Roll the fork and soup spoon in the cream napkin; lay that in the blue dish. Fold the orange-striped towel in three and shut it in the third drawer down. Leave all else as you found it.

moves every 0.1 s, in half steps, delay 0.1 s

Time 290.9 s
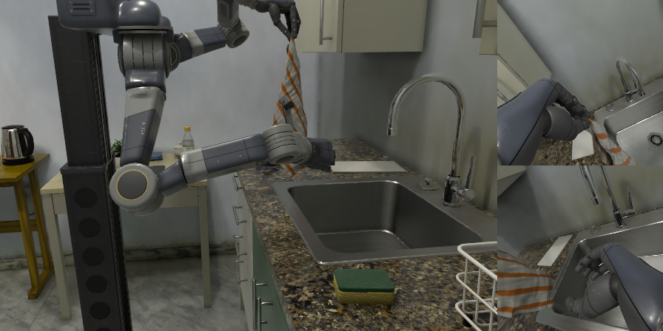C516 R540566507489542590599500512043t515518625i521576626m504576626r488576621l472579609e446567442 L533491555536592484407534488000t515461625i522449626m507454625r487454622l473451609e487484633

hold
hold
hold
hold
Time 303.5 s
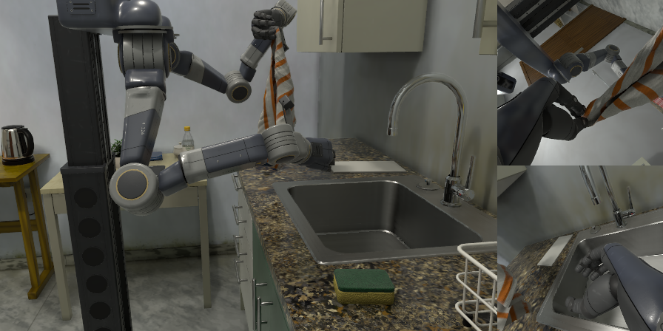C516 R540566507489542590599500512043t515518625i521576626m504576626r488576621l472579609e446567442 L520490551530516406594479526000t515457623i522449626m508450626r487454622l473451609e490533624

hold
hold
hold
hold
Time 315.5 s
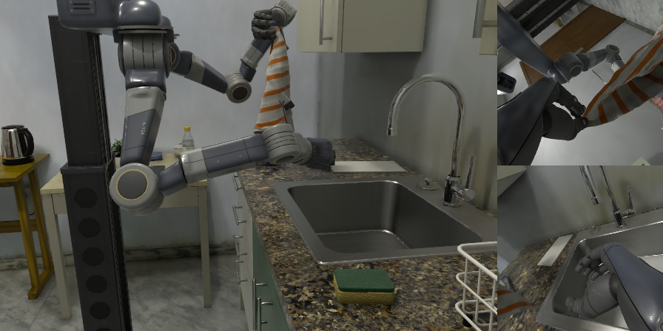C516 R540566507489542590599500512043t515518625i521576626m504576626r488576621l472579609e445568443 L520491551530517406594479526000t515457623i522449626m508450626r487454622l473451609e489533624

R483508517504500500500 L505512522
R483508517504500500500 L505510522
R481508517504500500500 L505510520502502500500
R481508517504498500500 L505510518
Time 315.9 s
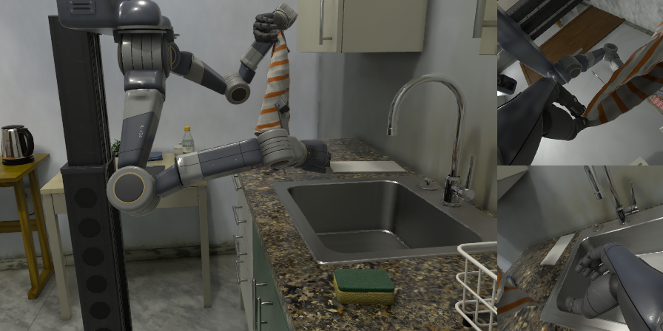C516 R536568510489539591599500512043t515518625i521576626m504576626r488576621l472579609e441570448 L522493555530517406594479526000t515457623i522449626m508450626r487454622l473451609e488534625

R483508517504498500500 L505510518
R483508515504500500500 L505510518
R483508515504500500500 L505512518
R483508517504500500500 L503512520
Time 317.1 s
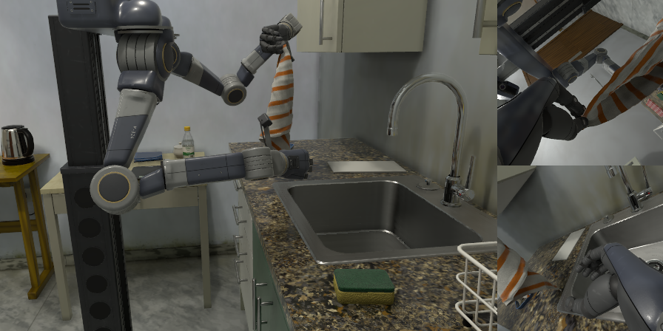C516 R527574521488530595599500513043t515518625i521576626m504576626r488576621l472579609e433567444 L526501568529517406595479525000t515457623i522449626m508450626r487454622l473451609e483535631

R481510521506500500500e501488480 L493512516e489502511
R481510521504500500500e501490484 L489510511
R483510521504500500500e503494490 L488510507
R485510521504500500500e502496494 L486508505
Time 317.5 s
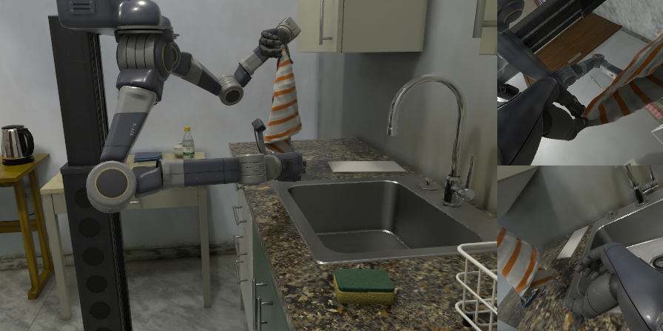C516 R523576526488526596599500513043t515518625i521576626m504576626r488576621l472579609e433565440 L525504571529518406595479525000t515457623i522449626m508450626r487454622l473451609e481537633

R485508519504500500500e504496496 L484508505
R485508519504500500500e502498496 L484508505
R487508517504500500500e504498498 L484508505
R487508517504500500500e504500498 L484506503
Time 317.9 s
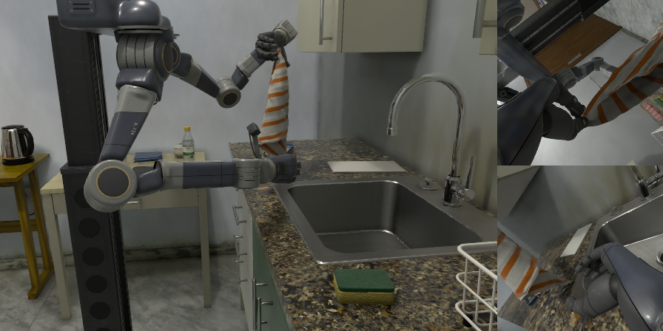C516 R520578531488523597599500513043t515518625i521576626m504576626r488576621l472579609e433564440 L522506572529518406595479525000t515457623i522449626m508450626r487454622l473451609e479539633

R485508519504500500500e504500500 L482506503
R485508519504500500500e502500500 L482508503
R487506517504500500500e504502502 L484508503
R487506517e504502502 L484508503e483504513
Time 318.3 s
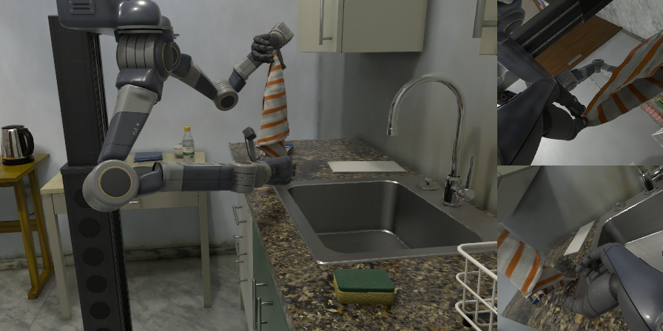C516 R518580535488520597599500513043t515518625i521576626m504576626r488576621l472579609e433564440 L519508573529518406595479525000t515457623i522449626m508450626r487454622l473451609e476542634

R487508519504500500500e504502502 L484508505e479502517
R485508517e504502502 L484506505e483502515
R491504510 Le490502507
L494500500
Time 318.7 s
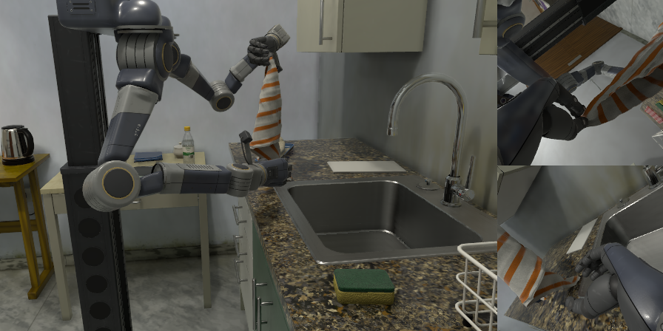C516 R515582539488518598599500513043t515518625i521576626m504576626r488576621l472579609e433565440 L516510574529518406595479525000t515457623i522449626m508450626r487454622l473451609e473542637

hold
hold
R496500500
hold
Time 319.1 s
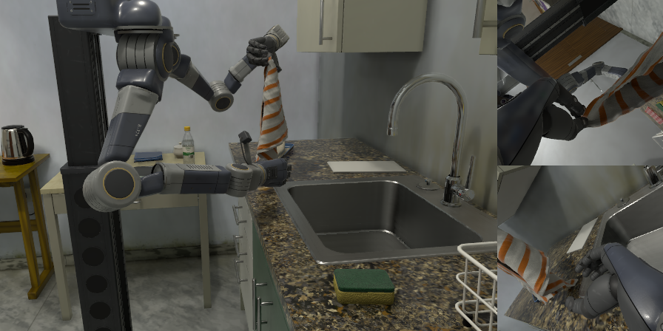C516 R515582539488518598599500513043t515518625i521576626m504576626r488576621l472579609e433565440 L516510574529518406595479525000t515457623i522449626m508450626r487454622l473451609e473542637

hold
hold
hold
hold
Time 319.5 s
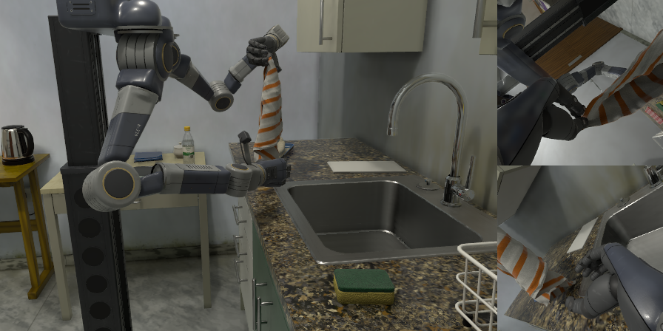C516 R515582539488518598599500513043t515518625i521576626m504576626r488576621l472579609e433565440 L516510574529518406595479525000t515457623i522449626m508450626r487454622l473451609e473542637

hold
hold
hold
hold
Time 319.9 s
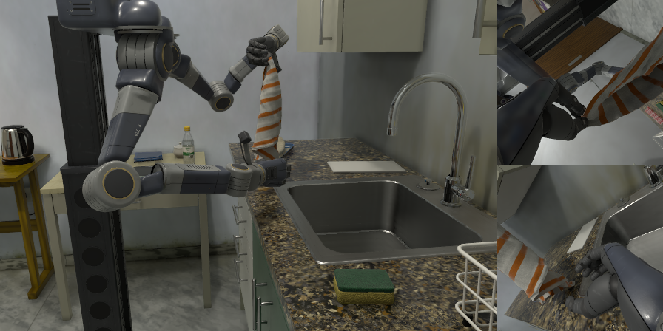C516 R515582539488518598599500513043t515518625i521576626m504576626r488576621l472579609e433565440 L516510574529518406595479525000t515457623i522449626m508450626r487454622l473451609e473542637

hold
hold
hold
hold
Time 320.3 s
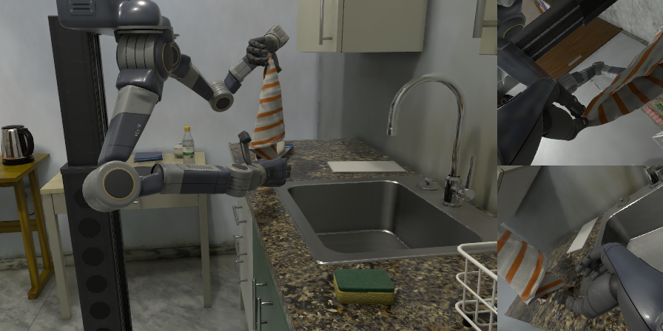C516 R515582539488518598599500513043t515518625i521576626m504576626r488576621l472579609e433565440 L516510574529518406595479525000t515457623i522449626m508450626r487454622l473451609e473542637

hold
hold
hold
hold
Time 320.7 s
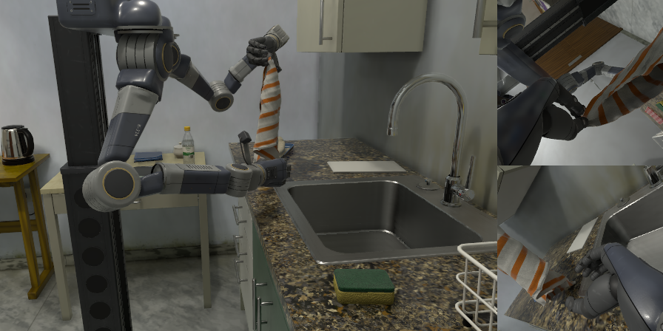C516 R515582539488518598599500513043t515518625i521576626m504576626r488576621l472579609e433565440 L516510574529518406595479525000t515457623i522449626m508450626r487454622l473451609e473542637

hold
hold
hold
hold
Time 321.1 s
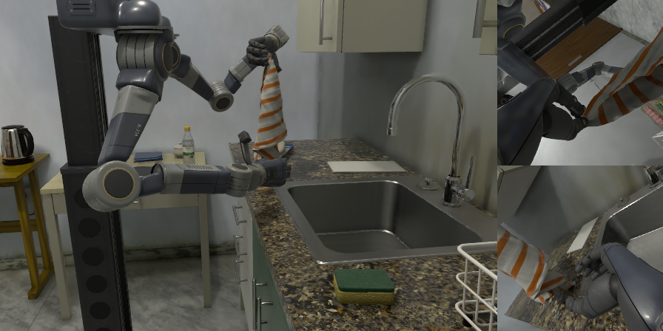C516 R515582539488518598599500513043t515518625i521576626m504576626r488576621l472579609e433565440 L516510574529518406595479525000t515457623i522449626m508450626r487454622l473451609e473542637

hold
hold
hold
hold
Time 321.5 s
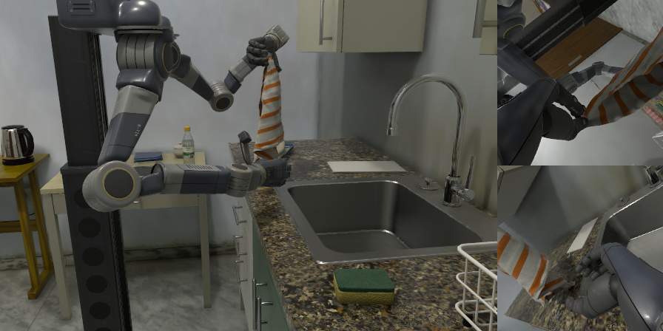C516 R515582539488518598599500513043t515518625i521576626m504576626r488576621l472579609e433565440 L516510574529518406595479525000t515457623i522449626m508450626r487454622l473451609e473542637

hold
hold
hold
hold
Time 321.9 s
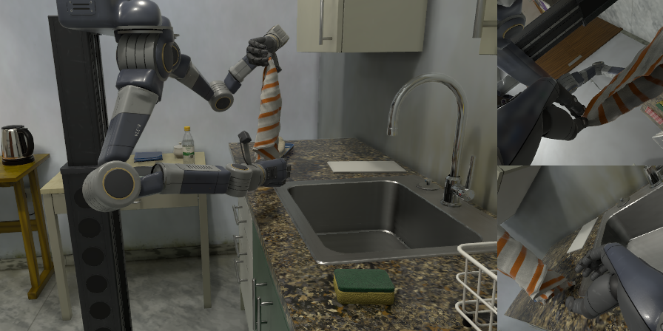C516 R515582539488518598599500513043t515518625i521576626m504576626r488576621l472579609e433565440 L516510574529518406595479525000t515457623i522449626m508450626r487454622l473451609e473542637

hold
hold
hold
hold
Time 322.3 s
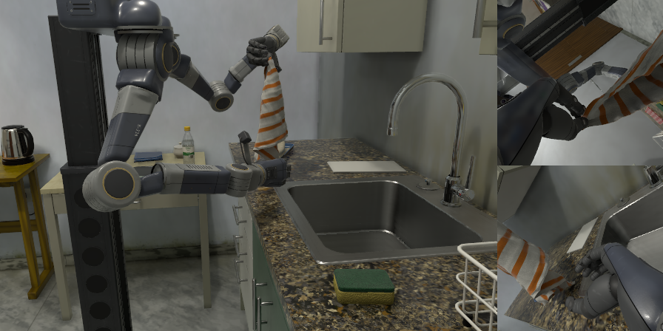C516 R515582539488518598599500513043t515518625i521576626m504576626r488576621l472579609e433565440 L516510574529518406595479525000t515457623i522449626m508450626r487454622l473451609e473542637

hold
hold
hold
hold
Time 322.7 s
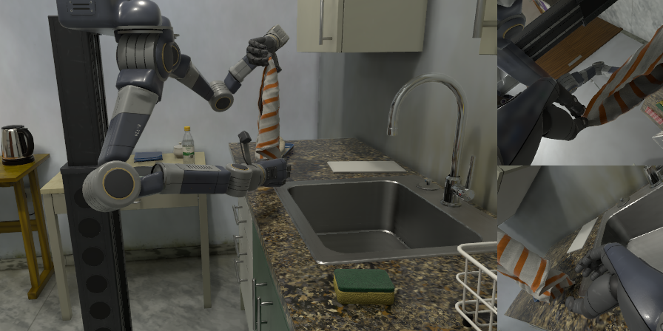C516 R515582539488518598599500513043t515518625i521576626m504576626r488576621l472579609e433565440 L516510574529518406595479525000t515457623i522449626m508450626r487454622l473451609e473542637

hold
hold
hold
hold
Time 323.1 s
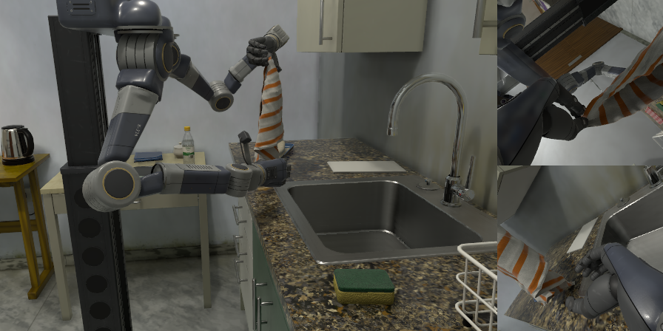C516 R515582539488518598599500513043t515518625i521576626m504576626r488576621l472579609e433565440 L516510574529518406595479525000t515457623i522449626m508450626r487454622l473451609e473542637

hold
hold
hold
hold
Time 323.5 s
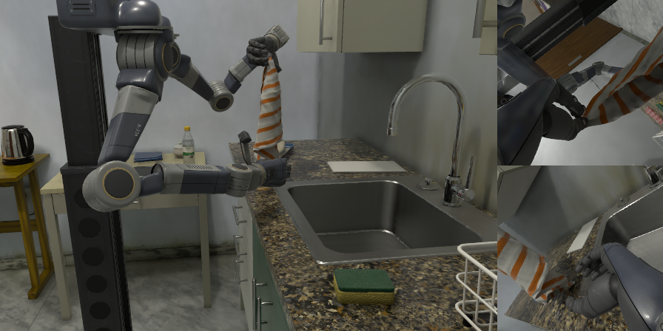C516 R515582539488518598599500513043t515518625i521576626m504576626r488576621l472579609e433565440 L516510574529518406595479525000t515457623i522449626m508450626r487454622l473451609e473542637

hold
hold
hold
hold
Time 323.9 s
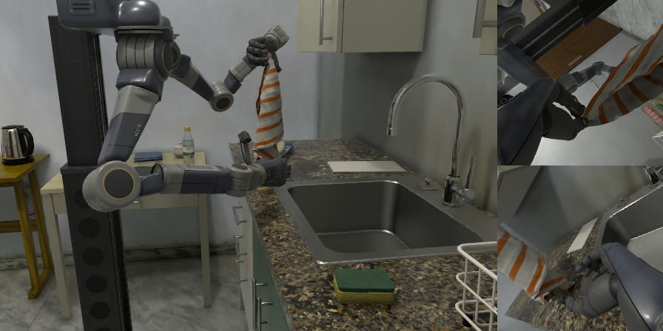C516 R515582539488518598599500513043t515518625i521576626m504576626r488576621l472579609e433565440 L516510574529518406595479525000t515457623i522449626m508450626r487454622l473451609e473542637

hold
hold
hold
hold
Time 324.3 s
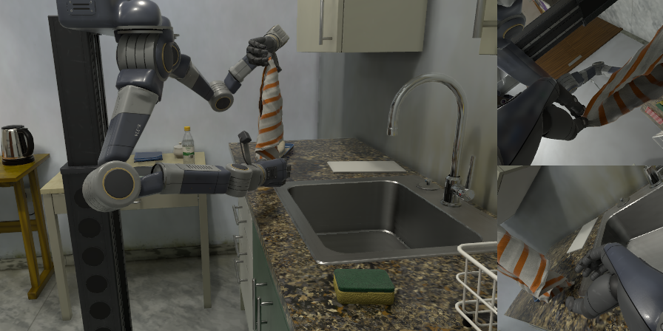C516 R515582539488518598599500513043t515518625i521576626m504576626r488576621l472579609e433565440 L516510574529518406595479525000t515457623i522449626m508450626r487454622l473451609e473542637

hold
hold
hold
hold
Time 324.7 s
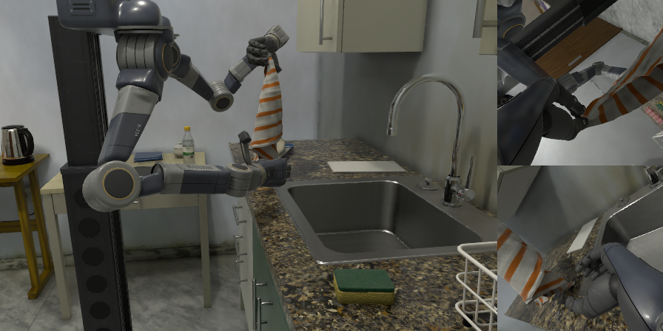C516 R515582539488518598599500513043t515518625i521576626m504576626r488576621l472579609e433565440 L516510574529518406595479525000t515457623i522449626m508450626r487454622l473451609e473542637

hold
hold
hold
hold
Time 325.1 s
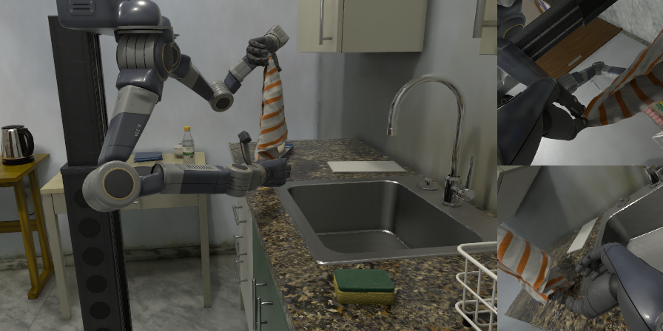C516 R515582539488518598599500513043t515518625i521576626m504576626r488576621l472579609e433565440 L516510574529518406595479525000t515457623i522449626m508450626r487454622l473451609e473542637

hold
hold
hold
hold
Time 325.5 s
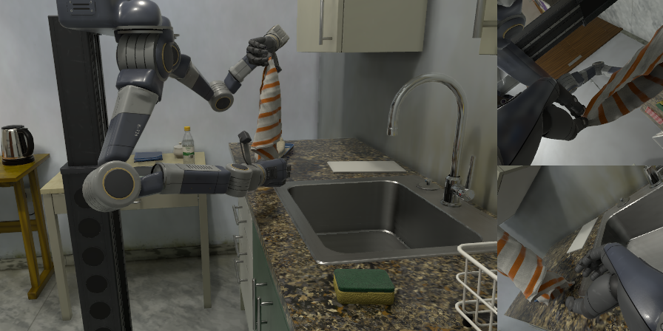C516 R515582539488518598599500513043t515518625i521576626m504576626r488576621l472579609e433565440 L516510574529518406595479525000t515457623i522449626m508450626r487454622l473451609e473542637

hold
hold
hold
hold
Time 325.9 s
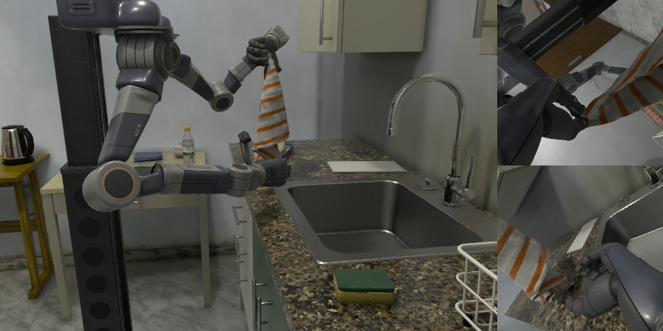C516 R515582539488518598599500513043t515518625i521576626m504576626r488576621l472579609e433565440 L516510574529518406595479525000t515457623i522449626m508450626r487454622l473451609e473542637

hold
hold
hold
hold
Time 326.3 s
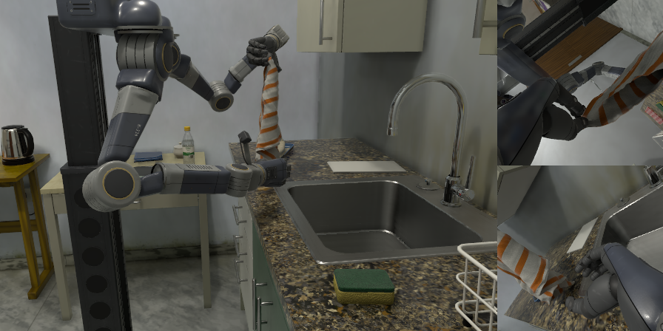C516 R515582539488518598599500513043t515518625i521576626m504576626r488576621l472579609e433565440 L516510574529518406595479525000t515457623i522449626m508450626r487454622l473451609e473542637

hold
hold
hold
hold
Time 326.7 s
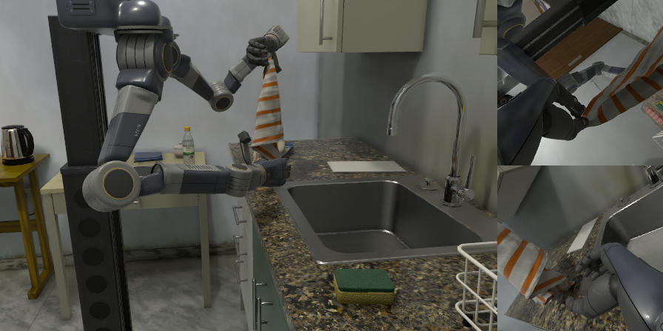C516 R515582539488518598599500513043t515518625i521576626m504576626r488576621l472579609e433565440 L516510574529518406595479525000t515457623i522449626m508450626r487454622l473451609e473542637

hold
hold
hold
hold
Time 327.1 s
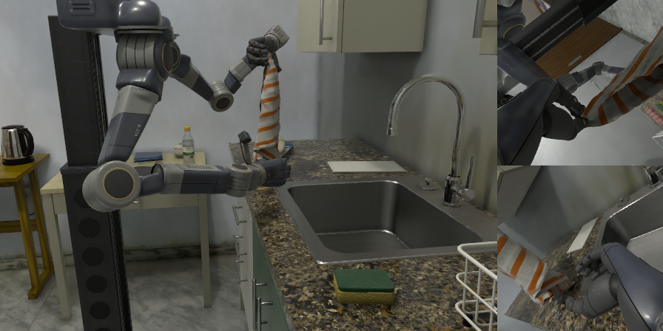C516 R515582539488518598599500513043t515518625i521576626m504576626r488576621l472579609e433565440 L516510574529518406595479525000t515457623i522449626m508450626r487454622l473451609e473542637

hold
hold
hold
hold
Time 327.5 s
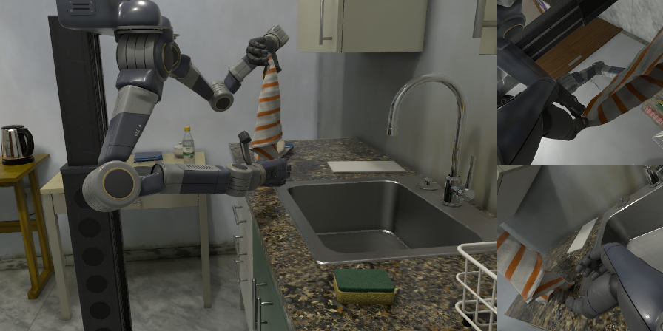C516 R515582539488518598599500513043t515518625i521576626m504576626r488576621l472579609e433565440 L516510574529518406595479525000t515457623i522449626m508450626r487454622l473451609e473542637

hold
hold
hold
hold
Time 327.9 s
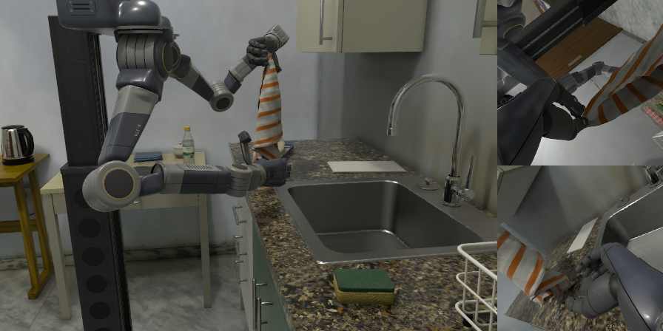C516 R515582539488518598599500513043t515518625i521576626m504576626r488576621l472579609e433565440 L516510574529518406595479525000t515457623i522449626m508450626r487454622l473451609e473542637

hold
hold
hold
hold
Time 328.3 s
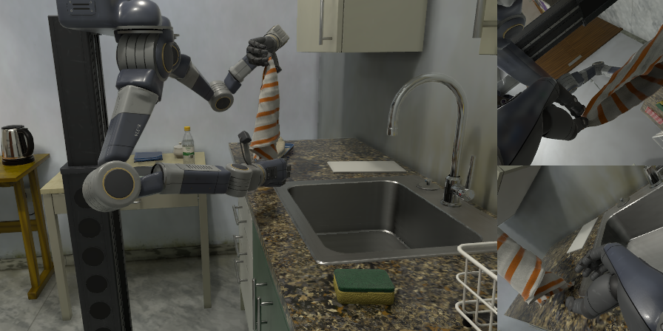C516 R515582539488518598599500513043t515518625i521576626m504576626r488576621l472579609e433565440 L516510574529518406595479525000t515457623i522449626m508450626r487454622l473451609e473542637

hold
hold
hold
hold
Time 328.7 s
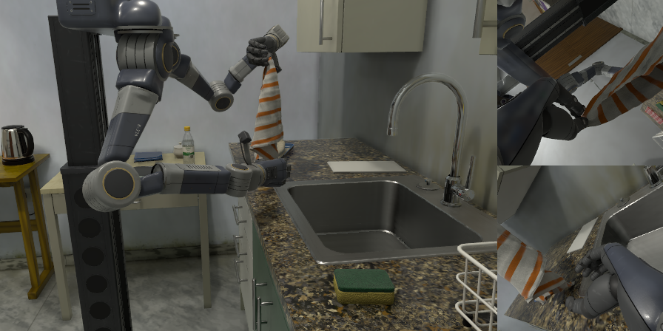C516 R515582539488518598599500513043t515518625i521576626m504576626r488576621l472579609e433565440 L516510574529518406595479525000t515457623i522449626m508450626r487454622l473451609e473542637

hold
hold
hold
hold
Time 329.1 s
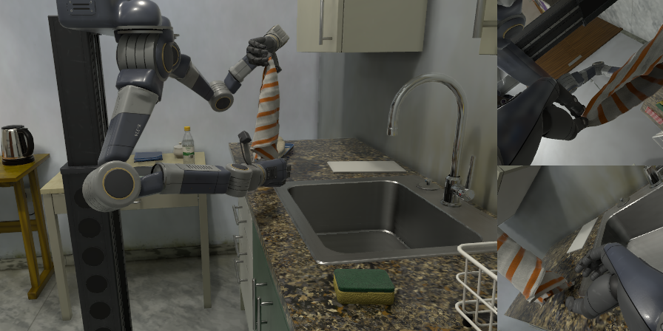C516 R515582539488518598599500513043t515518625i521576626m504576626r488576621l472579609e433565440 L516510574529518406595479525000t515457623i522449626m508450626r487454622l473451609e473542637

hold
hold
hold
hold
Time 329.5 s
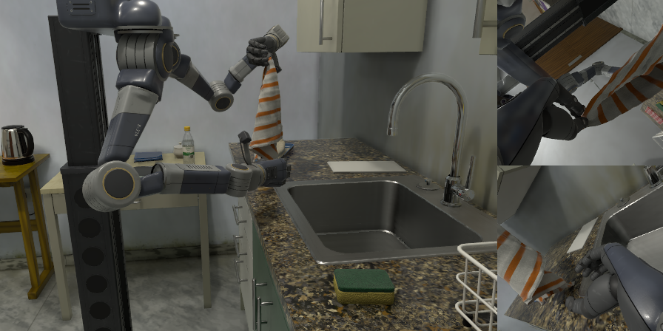C516 R515582539488518598599500513043t515518625i521576626m504576626r488576621l472579609e433565440 L516510574529518406595479525000t515457623i522449626m508450626r487454622l473451609e473542637

hold
hold
hold
hold
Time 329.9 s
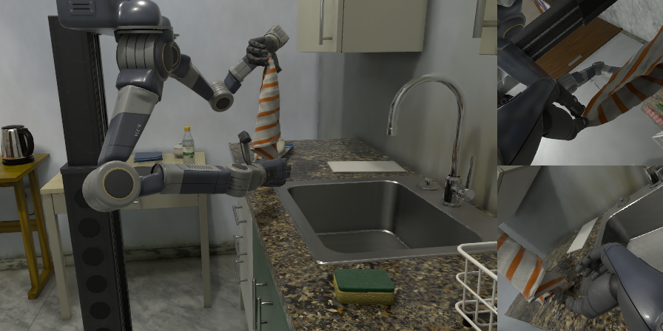C516 R515582539488518598599500513043t515518625i521576626m504576626r488576621l472579609e433565440 L516510574529518406595479525000t515457623i522449626m508450626r487454622l473451609e473542637

hold
hold
hold
hold
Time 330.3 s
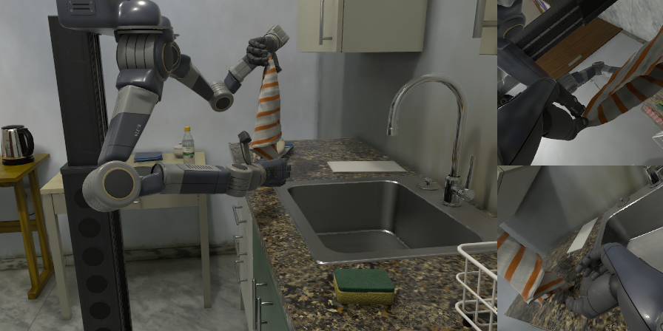C516 R515582539488518598599500513043t515518625i521576626m504576626r488576621l472579609e433565440 L516510574529518406595479525000t515457623i522449626m508450626r487454622l473451609e473542637

hold
hold
hold
hold
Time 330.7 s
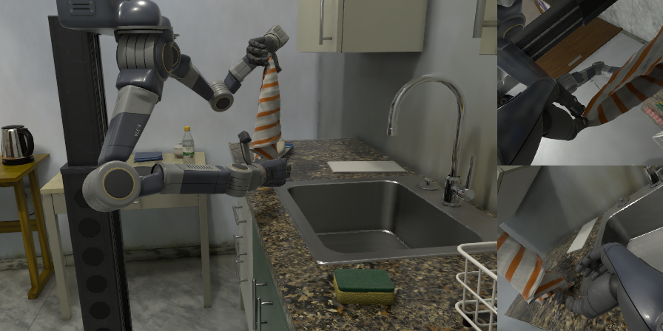C516 R515582539488518598599500513043t515518625i521576626m504576626r488576621l472579609e433565440 L516510574529518406595479525000t515457623i522449626m508450626r487454622l473451609e473542637

hold
hold
R484492503494488494500t500502500i500497500m500497500r500497500l500497500e521486477
R468488506487474487500e540474460
